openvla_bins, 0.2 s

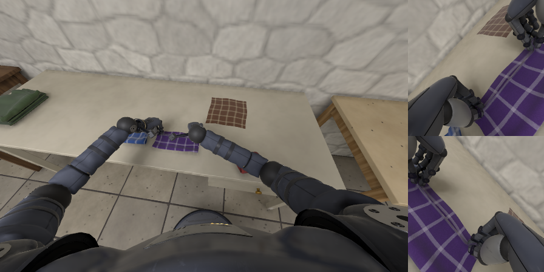R -60 3 750, -1 50 87, -17 -85 49, 0, tips 16 40 124, 22 51 126, 4 48 125, -12 47 122, -28 49 109. L -246 -19 765, 4 51 86, -44 78 -44, 0, tips 15 -41 125, 22 -52 126, 4 -50 126, -12 -47 122, -28 -49 109. Base. Head -5 55. Camera 1453, 0 -57 -82

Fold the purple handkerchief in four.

128 130 135 125 129 129 0 128 128 128 128 128 128 128 128 128 128 128 128 128 128 128 128 129 135 126 127 128 0 128 128 128 128 128 128 128 128 128 128 128 128 128 128 128 128 128 128 128 128
